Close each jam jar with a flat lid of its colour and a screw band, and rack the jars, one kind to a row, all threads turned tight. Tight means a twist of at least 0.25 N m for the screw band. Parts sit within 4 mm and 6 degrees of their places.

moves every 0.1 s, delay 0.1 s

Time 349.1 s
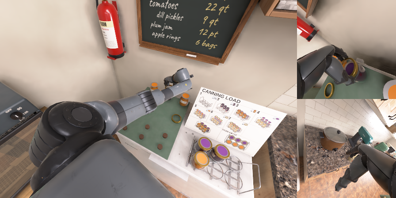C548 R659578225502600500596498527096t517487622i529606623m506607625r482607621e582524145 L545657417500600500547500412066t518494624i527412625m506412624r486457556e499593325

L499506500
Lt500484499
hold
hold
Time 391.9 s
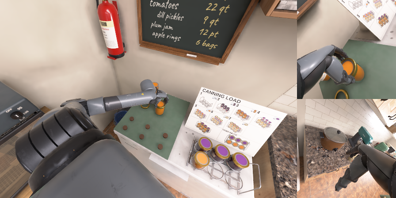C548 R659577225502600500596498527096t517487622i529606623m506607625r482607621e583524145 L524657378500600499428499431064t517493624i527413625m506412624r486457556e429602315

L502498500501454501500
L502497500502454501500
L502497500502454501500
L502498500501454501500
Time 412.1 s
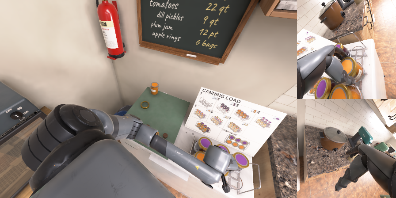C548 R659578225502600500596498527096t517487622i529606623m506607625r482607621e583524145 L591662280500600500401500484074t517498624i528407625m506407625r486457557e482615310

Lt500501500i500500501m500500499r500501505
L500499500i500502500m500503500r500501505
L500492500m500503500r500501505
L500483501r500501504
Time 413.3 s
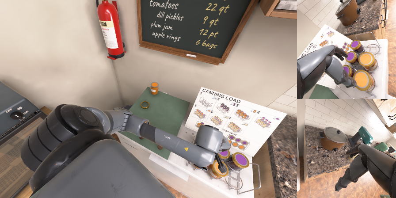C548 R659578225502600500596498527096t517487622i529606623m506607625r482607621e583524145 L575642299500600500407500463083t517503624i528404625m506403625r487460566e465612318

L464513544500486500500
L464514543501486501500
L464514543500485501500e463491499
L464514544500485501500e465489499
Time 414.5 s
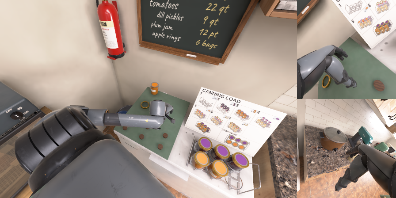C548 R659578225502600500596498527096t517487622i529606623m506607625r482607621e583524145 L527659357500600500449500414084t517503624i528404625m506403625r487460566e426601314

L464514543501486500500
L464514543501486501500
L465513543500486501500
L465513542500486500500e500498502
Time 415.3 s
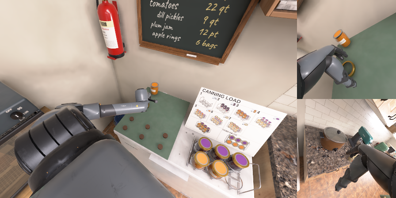C548 R659577225502600500596498527096t517487622i529606623m506607625r482607621e583524145 L497671392501600500488500401084t517503624i528404625m506403625r487460566e424599314

L494502507
L498500502
L500499500501500501500
hold
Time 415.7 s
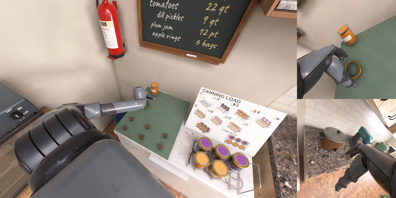C548 R659578225502600500596498527096t517487622i529606623m506607625r482607621e583524145 L495671395501600500491500400084t517503624i528404625m506403625r487460566e425599315

hold
hold
hold
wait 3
L501501500e502505496
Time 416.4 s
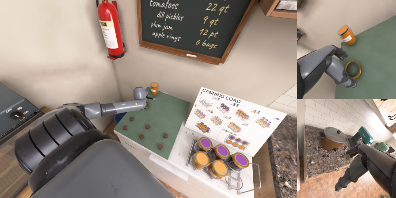C548 R659578225502600500596498527096t517487622i529606623m506607625r482607621e583524145 L495671395500600500491500400084t517503624i528404625m506403625r487460566e425599315

Le506515488
L501500499e509523482
Le512525479
Le515524479
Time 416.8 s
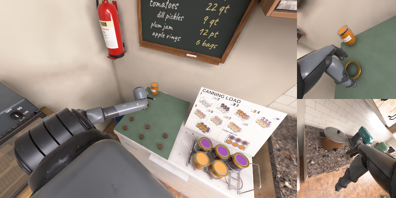C548 R659577225502600500596498527096t517487622i529606623m506607625r482607621e583524145 L495671395500600500491500400084t517503624i528404625m506403625r487460566e429608308

Le518523479
Le517519482
L500500500500500500500
hold
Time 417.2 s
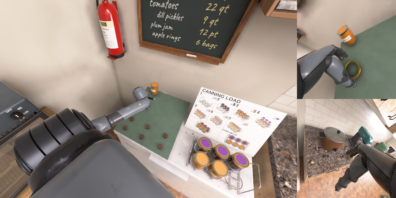C548 R659578225502600500596498527096t517487622i529606623m506607625r482607621e583524145 L495672395500600500491500400084t517503624i528404625m506403625r487460566e435615301

hold
L500505501
L500511501
L501516501
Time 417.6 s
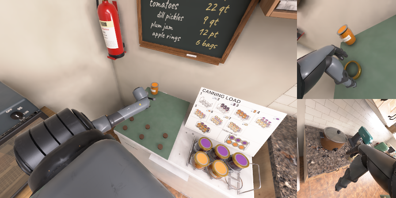C548 R659578225502600500596498527096t517487622i529606623m506607625r482607621e583524145 L495674395500600500491500400084t517503624i528404625m506403625r487460566e436616301

L501518502
L500515501
L500511500500501500500
hold
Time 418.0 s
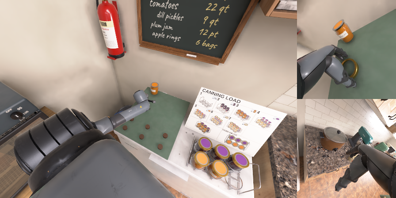C548 R659578225502600500596498527096t517487622i529606623m506607625r482607621e583524145 L495680396500600500491500400084t517503624i528404625m506403625r487460566e438617301

L500501500
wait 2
L500500500500499500500t500495500i500505500m500505500
hold
Lt500495500i500505500m500505500
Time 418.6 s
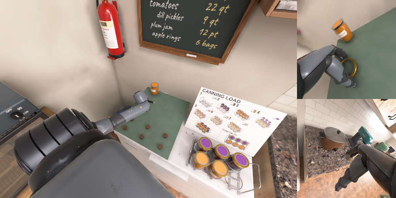C548 R659578225502600500596498527096t517487622i529606623m506607625r482607621e583524145 L495681396500600500491500400079t517501624i528406625m506405625r487460566e438617301

L500500500500501500500t500495500i500505500m500505500
Lt500495500i500505500m500505500
L499500500500499500500i500505500m500505500
L499500500500499500500t500501500i500501500m500500499
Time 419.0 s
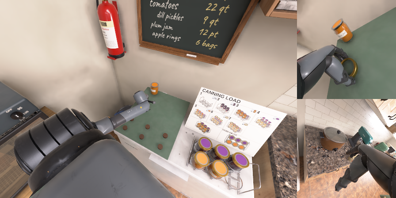C548 R659578225502600500596498527096t517487622i529606623m506607625r482607621e583524145 L495681396500600500491500400068t517496624i527412625m506410625r487460566e438617301

L500500500t500495500i500502500m500502500
Lt500488500i500504500m500504499r500500497
Lt500483500i500507500m500507500
Lr500500497
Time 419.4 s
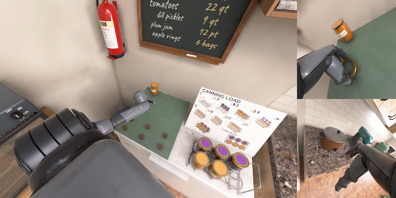C548 R659578225502600500596498527096t517487622i529606623m506607625r482607621e583524145 L495681396500600500491500400066t517495624i527412625m506411624r487460564e438617301

Lt501484500i499509500m500509500r500500497
L500498500m500509499r500500497
L500492501r500500497
L501485504500498500500r500500497
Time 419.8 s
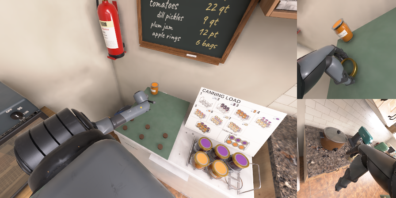C548 R659578225502600500596498527096t517487622i529606623m506607625r482607621e583524145 L495680396500600500491500400066t516494624i527413625m506411625r487459561e438617301

L505476514500493500500
L509470524500489500500t502484499i499508500r500499498
L512465531500485501500
L513463534500483501500
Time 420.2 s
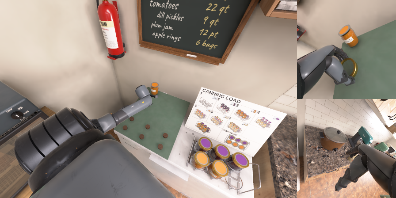C548 R659578225502600500596498527096t517487622i529606623m506607625r482607621e583524145 L498669403500600500504500400066t517495624i527413625m506412624r487459558e445615308

L514462535501482500500r500499499
L513463535501482500500
L512464535501483501500
L511468532500484501500
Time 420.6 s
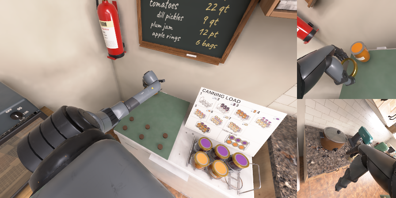C548 R659578225502600500596498527096t517487622i529606623m506607625r482607621e583524145 L503653419500600500530500405066t517495624i527413625m506412624r487458557e461609321

L509481524500488500500
L506494516501493500500
L503500508501496501500
hold
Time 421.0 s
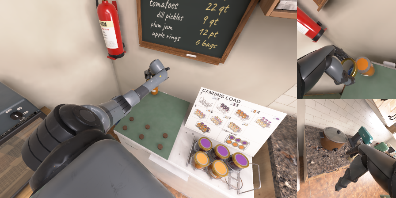C548 R659578225502600500596498527096t517487622i529606623m506607625r482607621e582524145 L506646428500600500545500411066t517495624i527413625m506412624r487458557e471602328

hold
hold
L505503503
L511507506
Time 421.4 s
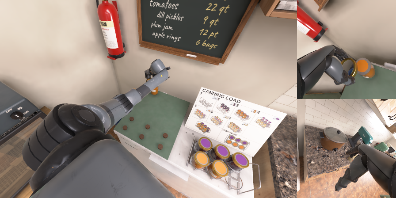C548 R659578225502600500596498527096t517487622i529606623m506607625r482607621e583524145 L507646428500600500546501411066t517495624i527413625m506412624r487458557e472602328

L517512509
L519515511
L515516508
L508516505501500499500
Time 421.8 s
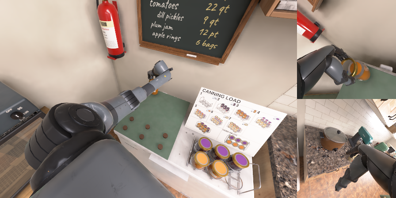C548 R659578225502600500596498527096t517487622i529606623m506607625r482607621e583524145 L514652432499600500546500411066t517495623i527413625m506412624r487458557e483596331

L503515502
L500511500
L499506499
hold
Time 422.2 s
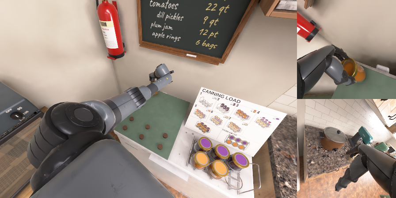C548 R659578225502600500596498527096t517487622i529606623m506607625r482607621e583524145 L515658433500600500546500411066t517495623i527413625m506412624r487458557e486595331

hold
L500504500t501480499i499509500m500510499
L500508500500502500500t502469496i499515499m500515498
L500508500499512500500t502465495i499517499m500517497
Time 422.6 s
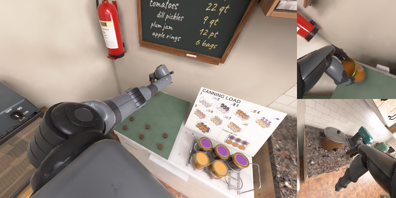C548 R659578225502600500596498527096t517487622i529606623m506607625r482607621e583524145 L515659433500600501545501411065t517494623i527413625m506412624r487458557e486594331

L499508500499523500500t503464494i499518498m500518497
L499508499499531500500r500499499
L499508499499537500500e464514497
L498508499499539500500
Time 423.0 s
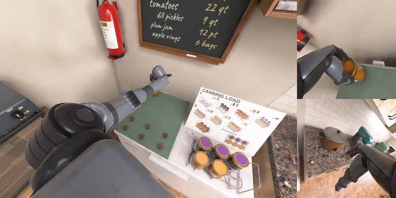C548 R659578225502600501596498527096t517487622i529606623m506607625r482607621e583524146 L516659434500600501510500401064t516494623i527414624m506412624r486457557e474600330

L498508499499540500500
L498508499499540500500
L498509499499539500500
L497509500499537500500
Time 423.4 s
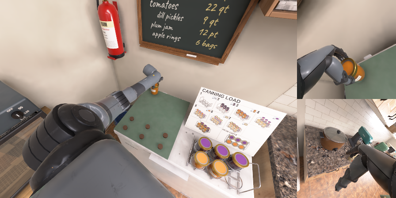C548 R659578225502600501596498527096t517487622i529606623m506607625r482607621e583524146 L516659433500600501452501412064t516494623i527414624m506412624r486457556e466597333

L497508500499534500500
L498508500499521500500
hold
L499508500499502500500
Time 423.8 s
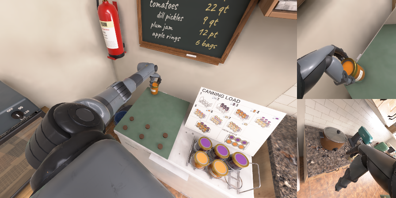C548 R659578225502600501596498527096t517487622i529606623m506607625r482607621e583524146 L516659433500600501423501437064t517494623i527414624m506413624r486457556e470590337

hold
hold
L499502500499500500500
L499497500499499500500
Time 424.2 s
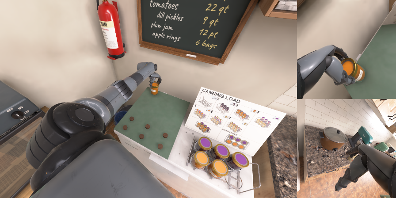C548 R659578225502600501596498527096t517487622i529606623m506607625r482607621e583524146 L516659433501600501422501437064t517494623i527414624m506413624r486457556e470590337

L499494498499495500500
L501491495500489500500
L504491488501479500500
L506492483501469500500e484528478
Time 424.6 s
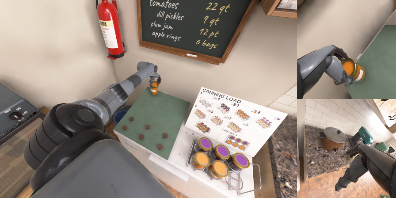C549 R659577225502600500596498527096t517487622i529606623m506607625r482607621e583524144 L516657430500600500431500428064t517494623i527414624m506413624r486457556e462597331

L507495481501463499500
L508497482501462499500
L507499483500462500500
L507497483500462501500
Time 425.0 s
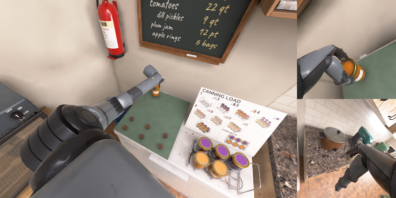C548 R659577225502600500596498527096t517487622i529606623m506607625r482607621e583524145 L518656423501600500478500402064t517494623i527414624m506413624r486457556e463607323

L507496482501462501500
L507497481501462500500
L507498482500462500500
L506498482499462501500
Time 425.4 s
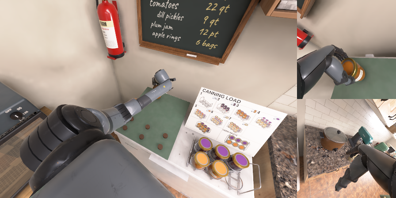C548 R659577225502600500596498527096t517487622i529606623m506607625r482607621e583524145 L521656416502600501535500406064t517494623i527414624m506413624r486457556e475610319

L507498482500462501500
L507499482500463501500
L506498482499463501500
L505498483499465501500
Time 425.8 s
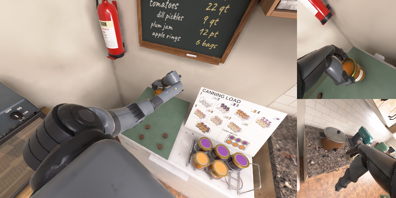C548 R659578225502600500596498527096t517487622i529606623m506607625r482607621e583524145 L523656408501600501580500440064t517494623i527414624m506413624r486457556e490605319

L505500486500473501500
L503503491500483501500
L501507495499492500500
L499509498499500500500
